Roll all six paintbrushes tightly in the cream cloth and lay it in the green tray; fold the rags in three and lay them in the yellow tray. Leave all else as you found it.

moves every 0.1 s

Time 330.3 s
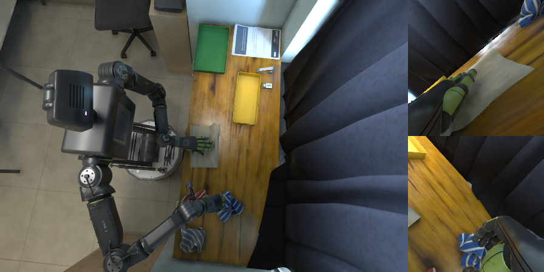C579 R511754225500600500598500517046t515516624i521577625m504577625r487578622l472579609e424701178 L490802292543590497410543506030t556396574i527356597m504345601r482355597l460377585e431775370

L500502501
Lm500503503
L500502501
L500499501m500504503
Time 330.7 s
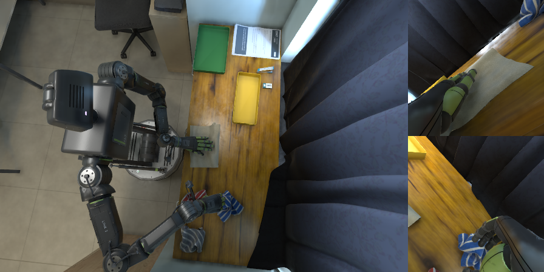C579 R510754225500600500598500517046t515516624i521577625m504577625r487578622l472579609e424701178 L490802292543590497410543506030t556396574i527356597m504345600r482355597l460377585e430775370

Lm500504504
hold
hold
hold
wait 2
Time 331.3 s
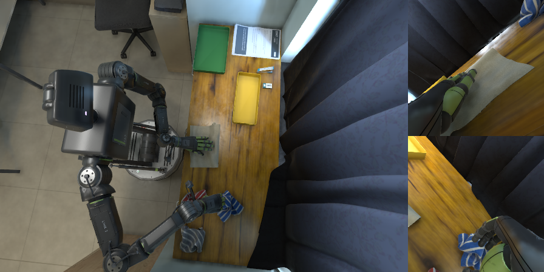C579 R511754225500600500598500517046t515516624i521577625m504577625r487578622l472579609e424701178 L490802292543590497410543507029t556396574i527356597m504347602r482355597l460377585e431775370

L501499501
L502499500
L504500500
L505500500m500502503
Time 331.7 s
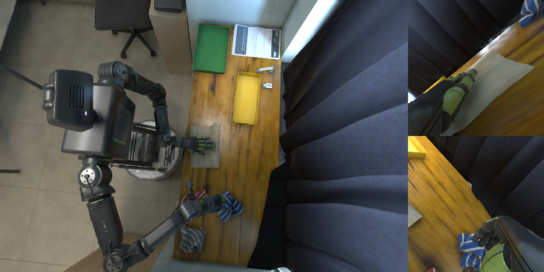C579 R511754225500600500598500517046t515516624i521577625m504577625r487578622l472579609e424701178 L491802292543590497410543507029t556396574i527356597m504347602r482355597l460377585e431775370

L506500500
L506499500
L506499501
L507500501
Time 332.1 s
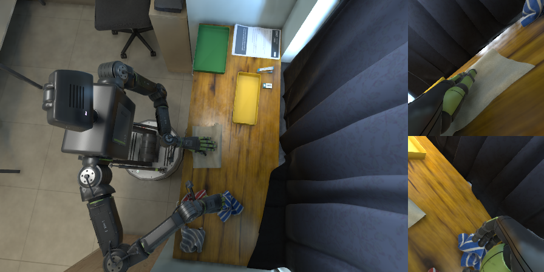C579 R511754225500600500598500517046t515516624i521577625m504577625r487578622l472579609e424701178 L494802291543590497410543507029t556396574i527356597m504347603r482355597l460377585e432775370

L507500500m500502502
L507499500
L506499500
L506499500
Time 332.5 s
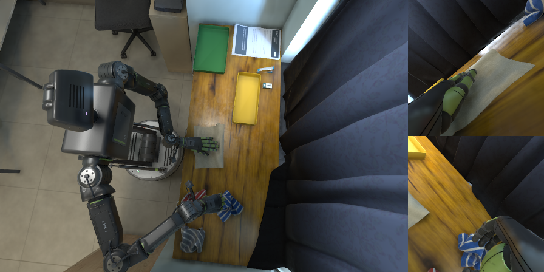C579 R511754225500600500598500517046t515516624i521577625m504577625r487578622l472579609e424701178 L497802291543590497410543507029t556396574i527356597m504347603r482355597l460377585e434774369

L506499500
L507499500m500502501
L507500500
L507500500m500501501
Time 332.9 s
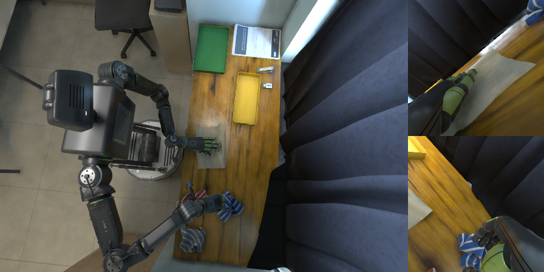C579 R511754225500600500598500517046t515516624i521577625m504577625r487578622l472579609e424701178 L500802291543590497410543507029t556396574i527356597m504347602r482355597l460377585e435774368

L506499500
L506499500
L506499500
L506499500
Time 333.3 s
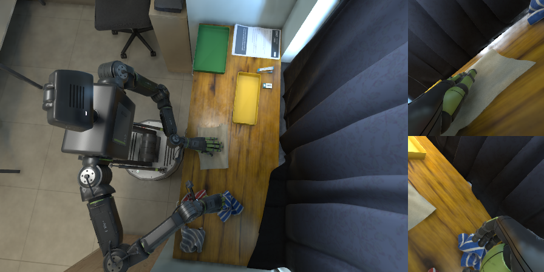C579 R511754225500600500598500517046t515516624i521577625m504577625r487578622l472579609e424701178 L503802290543590497410543507029t556396574i527356597m504347602r482355597l460377585e436773367

L505499500
L504499500
L503500501m501501502
L502500501
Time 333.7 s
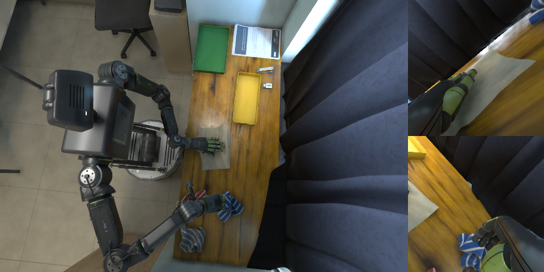C579 R511754225500600500598500517046t515516624i521577625m504577625r487578622l472579609e424701178 L505802290543590497410543507030t556396574i527356597m505346602r482355597l460377585e437773367

hold
hold
Lm500501501
hold
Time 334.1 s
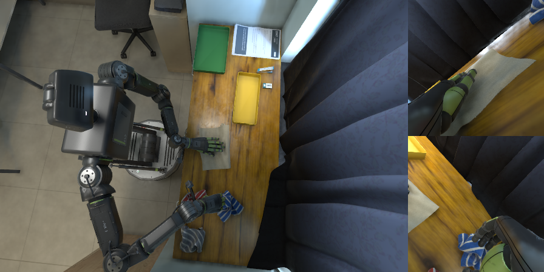C579 R511754225500600500598500517046t515516624i521577625m504577625r487578622l472579609e424701178 L505802290543590497410543507029t556396574i527356597m505347602r482355597l460377585e437773367

hold
hold
L502492501500500501500m499502501
L505485501500499502500
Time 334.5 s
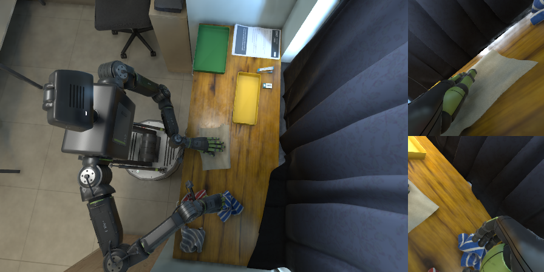C579 R511754225500600500598500517046t515516624i521577625m504577625r487578622l472579609e424701178 L506800290542591497409542506029t556396574i527357597m504348603r482355597l460377585e438773367

L509477501500499503500m499500500
L512472500500498504500m500498499
L517470501500498506500
L520472502500498508500e522487489
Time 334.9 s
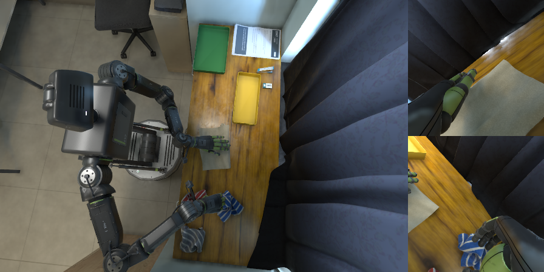C579 R511754225500600500598500517046t515516624i521577625m504577625r487578622l472579609e424701178 L512789291535594499406535504030t556396574i527357597m504346602r482355597l460377585e443770364

L522473502500497508500m500499498e524484488
L523474501500497508500
L524475502500497509500
L523476502500497508500m500499498
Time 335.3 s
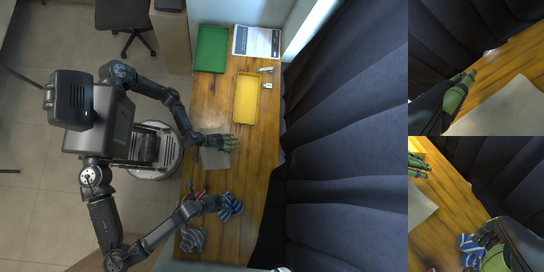C579 R511754225500600500598500517046t515516624i521577625m504577625r487578622l472579609e424701178 L522779291522597500403522500029t556396574i527357597m504348604r482355597l460377585e453763358

L518480502500498506500m500498497
L513485502500499505500
L506491501m500497497
hold
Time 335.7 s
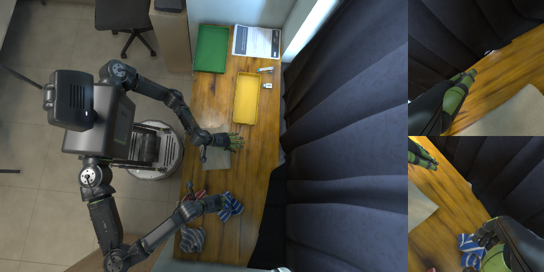C579 R511754225500600500598500517046t515516624i521577625m504577625r487578622l472579609e424701178 L526774291516599500401516499029t556396574i527357597m504347604r482355597l460377585e458758354

Lm500497496
Lm500498497
Lm500501500
Lt510508504i499505505m500503503r500501501
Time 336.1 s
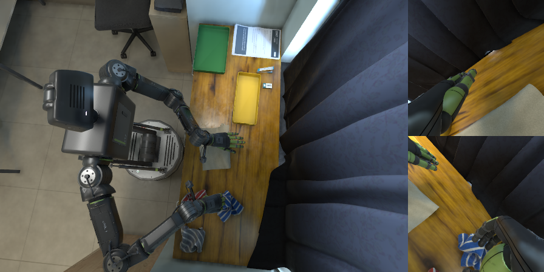C579 R511754225500600500598500517046t515516624i521577625m504577625r487578622l472579609e424701178 L526774291517599500401517499030t556396574i527357597m504346601r482355597l460377585e458758354

Lt522533520i497516515m500512511r501506506l501501501
Lt514562538i495526521m500529519r503515513l503505506
Lt480585544i496526518m500535519r504527519l507511512
Lt442586530m500531511r504527517l509513512
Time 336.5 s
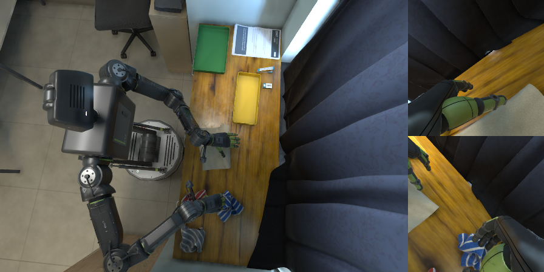C579 R511754225500600500598500517046t515516624i521577625m504577625r487578622l472579609e424701178 L526774291517599500401517499072t563469619i522384620m504379622r486376614l465385594e458758354

L500499501t450556512i499513506m500520505r502521510l508513510
Lt467529499r501512505
Lt488511497l502505503
Lt493504499l501501501
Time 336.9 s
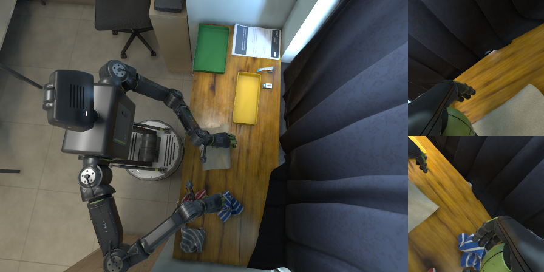C579 R511754225500600500598500517046t515516624i521577625m504577625r487578622l472579609e424701178 L527774291517599500401517499096t518512623i522394624m504394625r487392622l471396602e458758354

L499500501t496499500i500503501m500503500r500503500
L500501501500500501500r500503500l501501501
L501503502500500502500t499494501i500507501m500505500r500505500l501504503
L502505501500500502500t500494501m500505500r500505500
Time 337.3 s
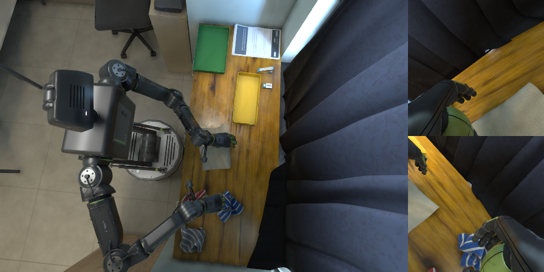C579 R511754225500600500598500517046t515516624i521577625m504577625r487578622l472579609e424701178 L527776291515599500401515499095t515508624i521400625m504398625r487397622l472397603e458758354

L503506501500499502500t500494501i500507501m500505500r500505500l500508504
L503506501500499503500i500506500m500505500r500505500l500504502
L502506501499500503500t500491500i500506500m500511500r500511500l500505502
L502507501499501503500i500505500m500505500r500505500l500504502
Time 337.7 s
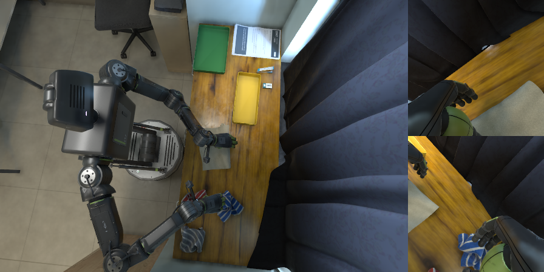C579 R511754225500600500598500517046t515516624i521577625m504577625r487578622l472579609e424701178 L528779291511599500401511498076t515499626i521407625m504407625r487407622l473407608e459757353

L502506501500500502500i500505500m500505500r500505500l500505502
L502504501500500502500t500496499i500506500m500505500r500505500
Lt500498500l500502501
Li500502500m500501500r500504500
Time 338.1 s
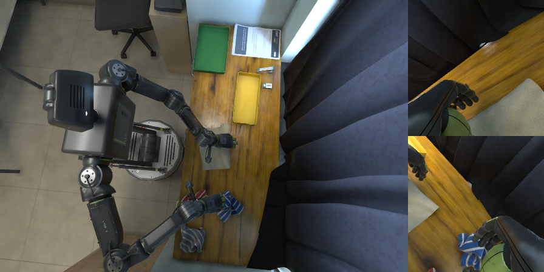C579 R511754225500600500598500517046t515516624i521577625m504577625r487578622l472579609e424701178 L529781291508600500400508498067t515494625i521413625m504412625r488412622l473411609e459757352

L499499501t500490500i500505500m500502500
Lt500498500i500502500m500501500
Lt500492500i500505500m500504500
Lt500504500i500498500m500501500
hold
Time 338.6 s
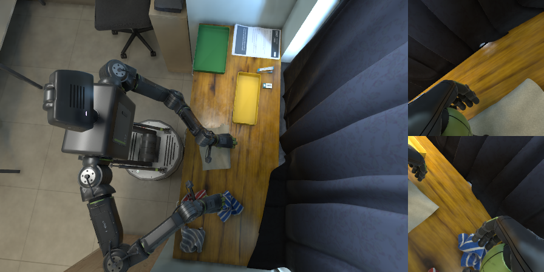C579 R511754225500600500598500517046t515516624i521577625m504577625r487578622l472579609e424701178 L529781291508600500400508498057t515488625i521417625m504415625r488413622l473411609e459757352

L499500501
L499502501
L500504502t500500499
L500505502
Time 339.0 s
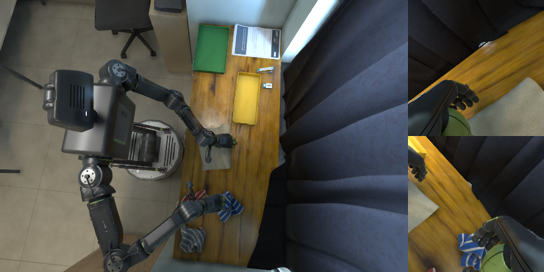C579 R511754225500600500598500517046t515516624i521577625m504577625r487578622l472579609e424701178 L529782292508600500400508498063t515492625i521414625m504414625r488413622l473411609e458757352

L500506501t500499500i500502500m500501500r500501500l500501500
L499507500i499500500l499499500
L499507500r500501500l499500500
L500507501500500500500l500501500
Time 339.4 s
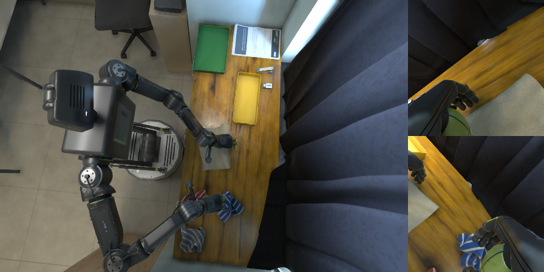C579 R511754225500600500598500517046t515516624i521577625m504577625r487578622l472579609e424701178 L529785292508600500400508498061t515492625i521415625m504415625r488414622l472411609e457758352

L500506501
L499505501i501500500
L499503501
hold
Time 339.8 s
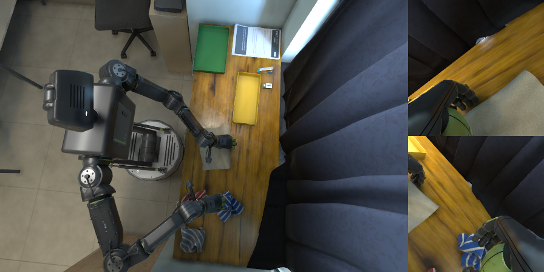C579 R511754225500600500598500517046t515516624i521577625m504577625r487578622l472579609e424701178 L529788292508600500400508498061t515492625i521415625m504415625r488414622l472413609e457759352

hold
hold
Lt500499500i500501500r500506500l500506500
Lt500494500i500504500m500502500
Lt500499500i500501500m500501500r500505500
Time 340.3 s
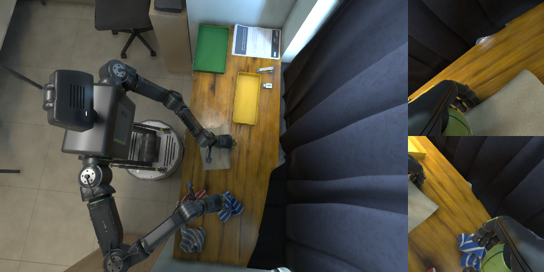C579 R511754225500600500598500517046t515516624i521577625m504577625r487578622l472579609e424701178 L529788292508600500400508498057t515489625i521417625m504416625r488419622l472418609e457759352

Lt500494500i500504500m500502500r500503500l500502500
Lt500499500i500501500m500501500r500503500
Lt500495500i500504500m500502500r500502500
Lt500499500i500501500r500502500l500502500
Lt500494499i500504500m500502500
Lt500499500i500501500m500501500r500502500l500502500
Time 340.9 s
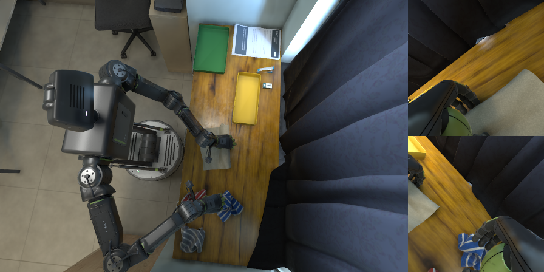C579 R511754225500600500598500517046t515516624i521577625m504577625r487578622l472579609e424701178 L529788292508600500400508498048t515483624i521421625m504419625r488423622l472421610e457759352

Lt500494500i500504500m500502500r500502500l500502500
Lt501490498i500506499m500504499r500503500l500503500
Lt500492499i500505500
Lt500493499i500505500m500504500r500503500l500503500
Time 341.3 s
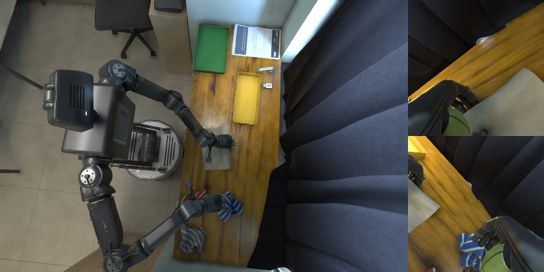C579 R511754225500600500598500517046t515516624i521577625m504577625r487578622l472579609e424701178 L529788292508600500400508498041t515479624i521424625m505422625r488425622l472424610e457759352

Lt500495500i500504500r500503500
Lt500494499i500505499r500504500l500502500
Lt500493499m500502500l500502500
hold
